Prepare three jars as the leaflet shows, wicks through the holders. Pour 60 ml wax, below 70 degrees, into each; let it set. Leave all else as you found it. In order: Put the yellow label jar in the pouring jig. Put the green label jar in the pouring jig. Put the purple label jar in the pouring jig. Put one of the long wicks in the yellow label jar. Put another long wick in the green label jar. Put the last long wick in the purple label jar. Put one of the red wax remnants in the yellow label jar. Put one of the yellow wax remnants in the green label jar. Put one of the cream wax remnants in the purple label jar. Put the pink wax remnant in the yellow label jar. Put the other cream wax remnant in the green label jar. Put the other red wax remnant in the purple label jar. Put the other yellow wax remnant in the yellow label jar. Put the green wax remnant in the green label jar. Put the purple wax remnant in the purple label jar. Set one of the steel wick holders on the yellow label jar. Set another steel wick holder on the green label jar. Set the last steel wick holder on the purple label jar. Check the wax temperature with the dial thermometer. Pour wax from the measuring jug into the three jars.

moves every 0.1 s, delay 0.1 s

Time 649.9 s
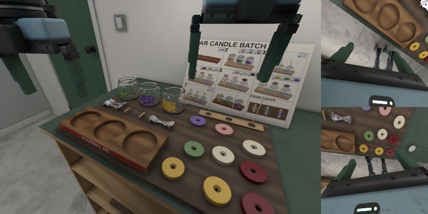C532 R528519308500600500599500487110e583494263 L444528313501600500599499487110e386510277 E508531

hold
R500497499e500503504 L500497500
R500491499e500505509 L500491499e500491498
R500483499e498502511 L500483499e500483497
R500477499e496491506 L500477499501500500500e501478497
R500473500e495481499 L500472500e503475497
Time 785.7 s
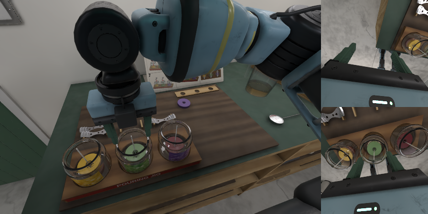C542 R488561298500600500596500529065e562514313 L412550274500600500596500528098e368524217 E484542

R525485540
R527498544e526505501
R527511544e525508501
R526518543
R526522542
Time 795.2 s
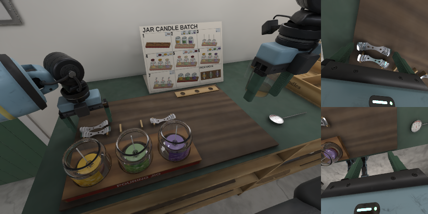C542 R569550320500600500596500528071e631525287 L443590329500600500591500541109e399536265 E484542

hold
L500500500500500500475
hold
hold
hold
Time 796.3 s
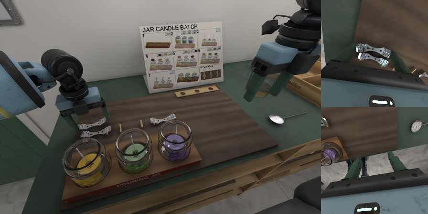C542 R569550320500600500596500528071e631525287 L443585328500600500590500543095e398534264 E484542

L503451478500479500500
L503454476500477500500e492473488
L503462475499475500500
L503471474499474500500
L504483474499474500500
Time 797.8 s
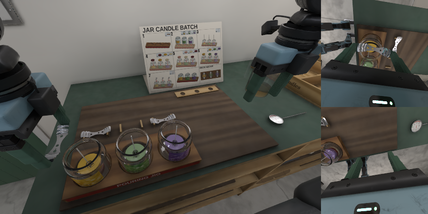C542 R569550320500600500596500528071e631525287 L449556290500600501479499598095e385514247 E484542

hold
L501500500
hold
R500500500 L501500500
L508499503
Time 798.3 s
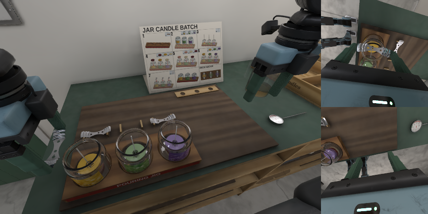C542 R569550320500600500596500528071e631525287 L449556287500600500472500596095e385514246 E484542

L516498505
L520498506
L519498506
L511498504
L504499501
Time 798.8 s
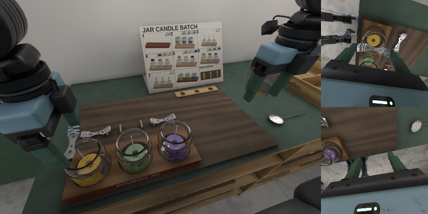C542 R569550320500600500596500528071e631525287 L458555290500600499472501596095e390512252 E484542

L500500500
hold
L500501500
L500505500
L499508500
L499510500
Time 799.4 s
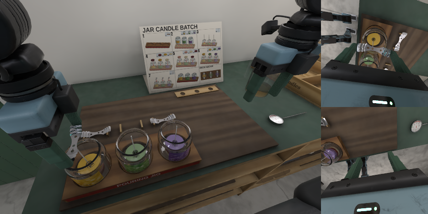C542 R569550320500600500596500528071e631525287 L458556290500600500472500596095e391512252 E484542

L500510500
L500509500e499500499
L500508500e499500499
hold
hold
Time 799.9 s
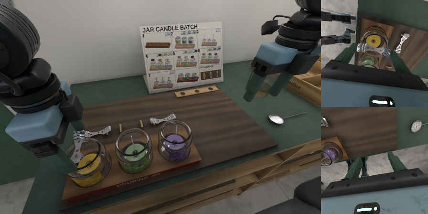C542 R569550320500600500596500528071e631525287 L458561290500600500472500596095e390514252 E484542

L500500500
hold
L500501500
L500508500
L500515500
L500516500
L500513500
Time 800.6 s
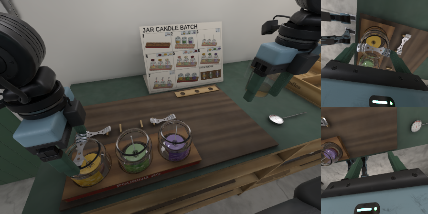C542 R569550320500600500596500528071e631525287 L458564290500600500472500596095e390516253 E484542

hold
L500504499
hold
hold
L500504499499500500513
hold
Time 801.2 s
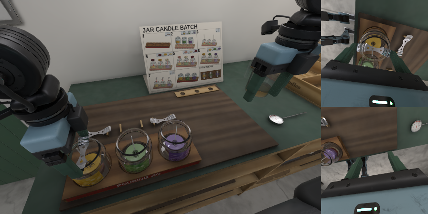C542 R569550320500600500596500528071e631525287 L458567290500600501472499596095e389517253 E484542

hold
hold
L500499500
hold
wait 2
R489505503500500500504 L500487500
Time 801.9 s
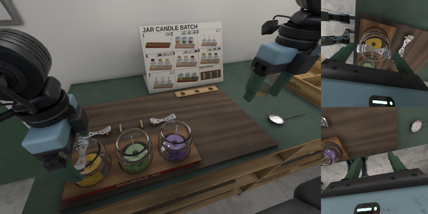C542 R569550320500600500596500528071e631525287 L458568290500600500472500596108e390517253 E484542

R477510506500500500509 L498475500500502500500
R466514510 L489474497500510500500
R459517512500500500506 L480480494500518500500
R456519512 L476487492500523500500
R455519512500500501506 L475492491500525500500e484504482
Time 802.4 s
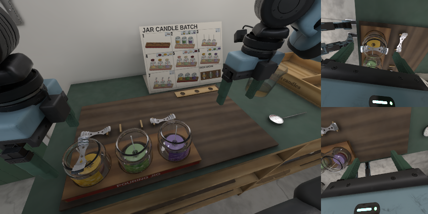C542 R554557324501600500596499528086e622525295 L452557288500600500490500599108e387515250 E484542

R456519512 L475496491500525500500e484505481
R456519512500500500505 L475496491500525500500e484507481
R456518512 L475496491500525501500e486507482
R455519512501500501506e462501518 L475496492500525501500e487506482
R456519512501500501500e461502516 L475496491499525500500
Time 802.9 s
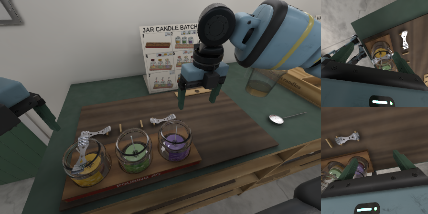C542 R530566331501600499596500528103e603526308 L439554283500600501536500593108e379518239 E484542

R456518512501500501505e461503514 L475496491499525500500
R456519512 L475497491500525500500
R459518511 L476496492500524500500
R470518508500500500500 L475496492500524500500e490503478
R482516505 L475496491500525500500e491498475
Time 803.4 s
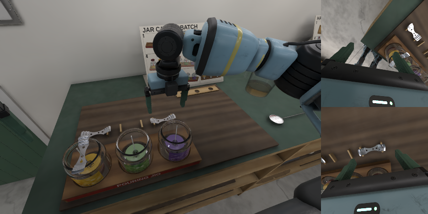C542 R507577337500600500596500528108e582528315 L426552279500600500574500568108e372522229 E484542

R493510503 L476495491500525500500e492500477
R498503501 L477495491500524501500e494503482
L480496493500520501500
L485498495500515500500
L492499498499508500500
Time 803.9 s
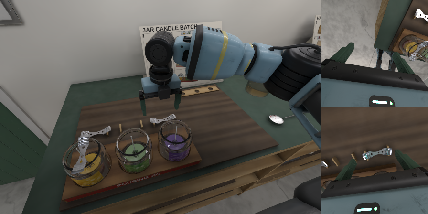C542 R504580338500600500596500528108e577530316 L413550274500600501595500532108e368523218 E484542

hold
hold
hold
R503504498
R505509497500501500500
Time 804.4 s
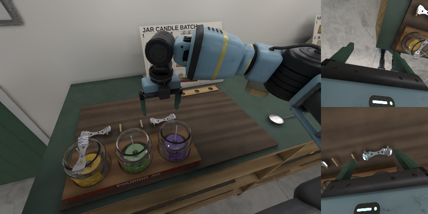C542 R504580338500600500596500528108e577530316 L412550274500600500596500528108e368524217 E484542

R506512496
R505512497
R503514498
R501516499
R500512500
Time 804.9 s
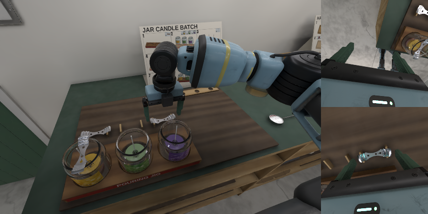C542 R507587336500600500596500527108e580533316 L412550274500600500596500528108e368524217 E484542

hold
R500500500
R500500500500500500476
hold
hold
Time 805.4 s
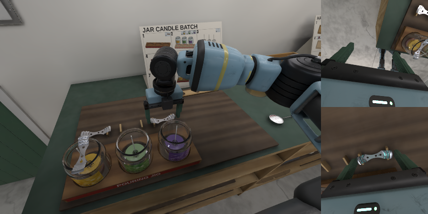C542 R507589336500600500596500527096e580535316 L412550274500600500596500528108e368524217 E484542

hold
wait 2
R500487499500501500500
R499473498500503500500e499483499
R498460492500510500500 L500500499
R496455486500517500500
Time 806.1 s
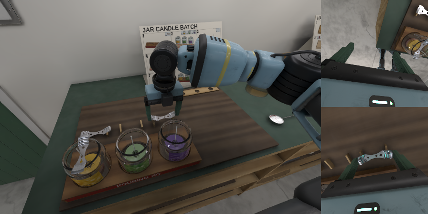C542 R507583336500600500597500525095e580532316 L412550274500600500596500528108e368524217 E484542

R494454482500522500500
R494457481500524500500
R494465480499525500500
R494473480499525500500e495481496
R494482480499525500500e495482496
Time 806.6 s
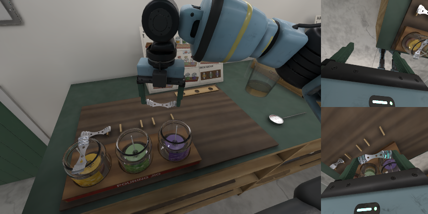C542 R504561327500600500599500486095e578520314 L412550274500600500596500528108e368524217 E484542

R494489481500525500500
R494496481500524500500
R494499481500525500500
R494500481499525500500
R494500480499525500500
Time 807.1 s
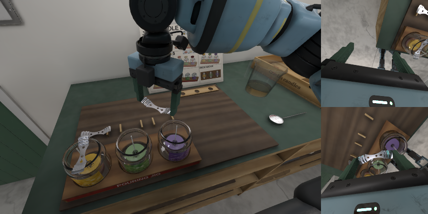C542 R501556316500600500582500443095e576514313 L412550274500600500596500528108e368524217 E484542

R494500480500525500500
R494500480500524500500e495488496
R494500481499524500500
R494499482499524500500
R495500485500519500500e495487495
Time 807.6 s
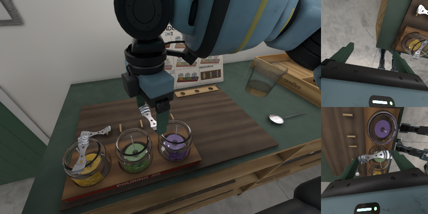C542 R498555306500600500548500412095e574509311 L412550274500600500596500528108e368524217 E484542

R496500489500513500500e497464483
R498500494500508500500e499462481
hold
R500500500
hold
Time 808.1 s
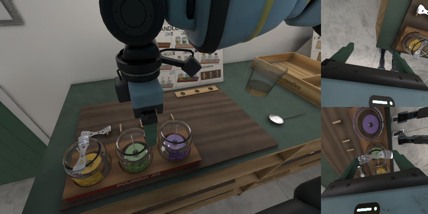C542 R496555301500600500528500404095e572497305 L412550274500600500596500528108e368524217 E484542

hold
R492500498
R483500495e483492496
R478500494e478490494
R479500494e481491494
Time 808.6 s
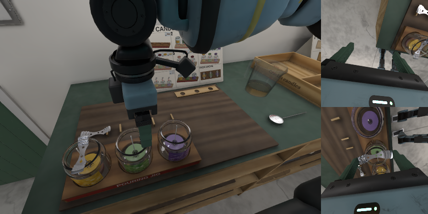C542 R493556300500600500528500404095e568496305 L412550274500600500596500528108e368524217 E484542

R487501496
R495500499
hold
hold
R500504499
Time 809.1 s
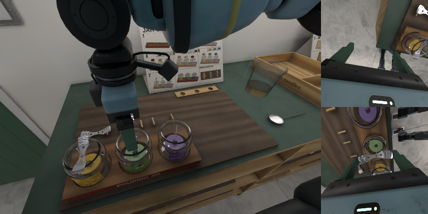C542 R487556298500600500528500404095e563493303 L412550274500600500596500528108e368524217 E484542

R500508498e500498499
R500510499e499497498
R500509500e500497498
R500509500
R500507500
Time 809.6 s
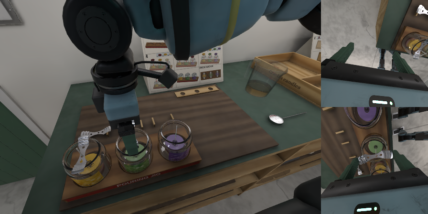C542 R487559298500600500528500404095e562493303 L412550274500600500596500528108e368524217 E484542

R500505500
hold
hold
hold
R501508500e499497498
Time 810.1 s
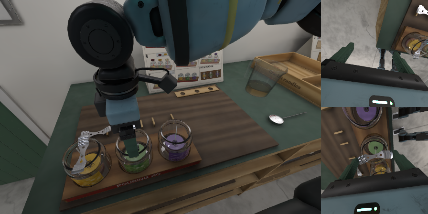C542 R487562298500600500528500404095e562493303 L412550274500600500596500528108e368524217 E484542

R501515500e498497498
R501516500e498499499
R501513501e498500500
hold
R500502500
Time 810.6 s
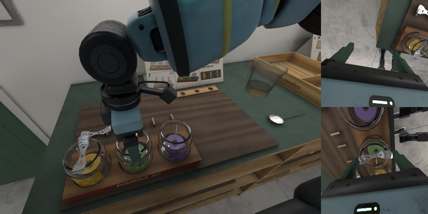C542 R487568298500600500528500404095e561493303 L412550274500600500596500528108e368524217 E484542

hold
hold
R500502500500500500513
hold
hold
hold
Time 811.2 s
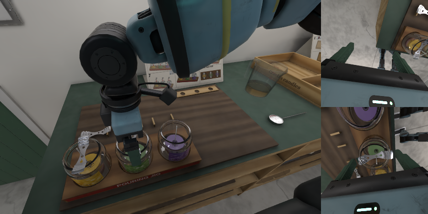C543 R485573299500600500527500404108e558497303 L409555275500600500596500527108e365528219 E484542

R500500500
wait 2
R499487500
R497475501500497500500
R490474505500489500500
R483482510500480500500
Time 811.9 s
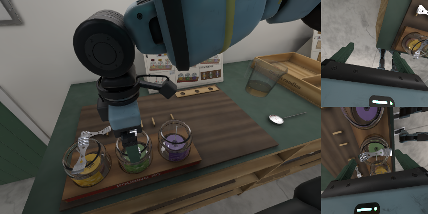C542 R487563298500600500529500404108e561491302 L412550274500600500596500528108e368524217 E484542

R478490513500476500500
R477494514500475500500
R478495513500475500500e479509501
R478495513500475500500
R478498513501475500500
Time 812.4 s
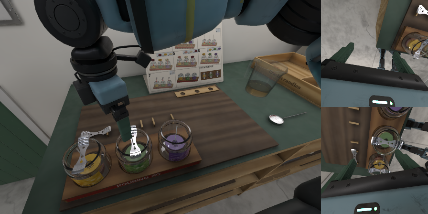C542 R476557305500600500566500425108e552496303 L412550274500600500596500528108e368524217 E484542

R477502513501475500500
R478508513500475500500
R478513513500475500500
R478518513501475501500
R478522513501474501500e477519499
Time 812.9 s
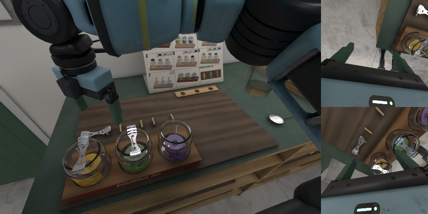C542 R464559312500600500593499463108e540504304 L412550274500600500596500528108e368524217 E484542

R478525514500474500500e476521497
R479524512500477500500
R487515507501486500500e486520500
R495505503e497517503
R500500501500499501500e501517506
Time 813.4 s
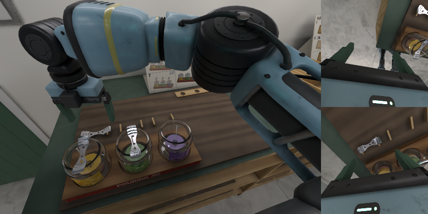C542 R453570318501600500600499503108e528516303 L412550274500600500596500528108e368524217 E484542

Re501518506
R498503502500497500500e498515502
R489513506500488500500e487516496 Le500500500
R483521509501481500500e479517491
R485522508501484500500e481519492
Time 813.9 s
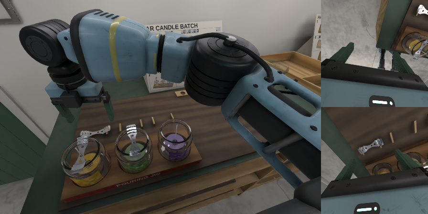C542 R451571319500600500599500512108e526524303 L412549273500600500596500528108e368523217 E484543

R491520505500490500500e488518495 L500502500500500500500
R496510503e495509498
Re498504500
hold
hold
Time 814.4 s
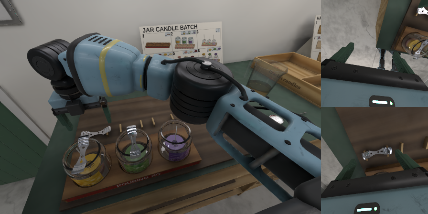C542 R447580322500600500596500528108e520531301 L412550274500600500596500528108e368524217 E484542

R502504499
R505509498
R506511498
R504511499
R502514500
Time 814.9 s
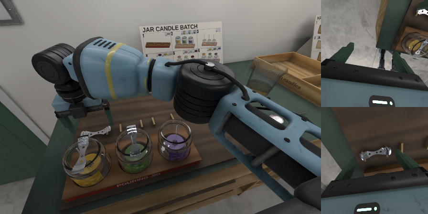C542 R448583321500600500596500528108e523533303 L412550274500600500596500528108e368524217 E484542

R501516499
R500511500
R500504500
hold
R500500500500500500476
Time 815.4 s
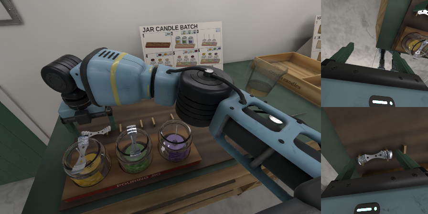C542 R449588321500600500596500528108e524536304 L412550274500600500596500528108e368524217 E484542

hold
hold
hold
hold
hold
R502487500500501500500
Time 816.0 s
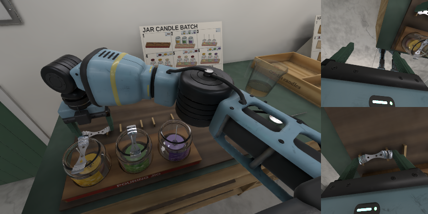C542 R449588321499600500596501528095e524536304 L412550274500600500596500528108e368524217 E484542

R505473499500503500500
R516462497500509499500e515475506
R526459495500516499500
R533459495500520500500
R536462494499521500500
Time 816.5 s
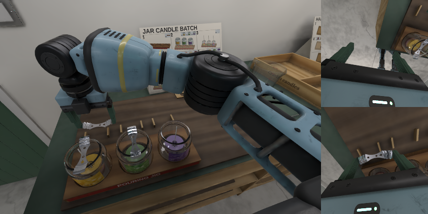C543 R453580321500600501599500514095e528533307 L409556276500600500596500527108e365529219 E484542

R539464494499523500500
R541469492499525500500e540483509 L500499500
R542478492499526499500e540486507
R542486492499526499500e539492506
R543492493499526500500e542494505
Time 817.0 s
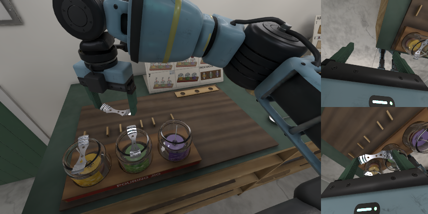C542 R476557316500600501596500472095e551519312 L412550274500600500596500528108e368524217 E484543

R544498493499526500500
R543500493500526500500
R542501492499526499500
R542500492499526499500e544495495
R543500492499526500500e545485489
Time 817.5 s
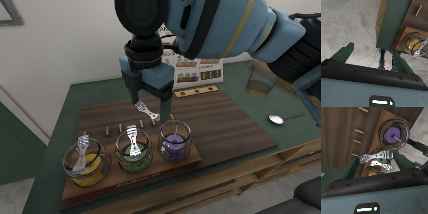C543 R496560313500600501571501430095e571522314 L409555275500600500596500527108e365528218 E484542

R543500493500525500500e546488487
R541499493500524500500
R534500494499520500500
R525500496499515499500
R513500498500508499500
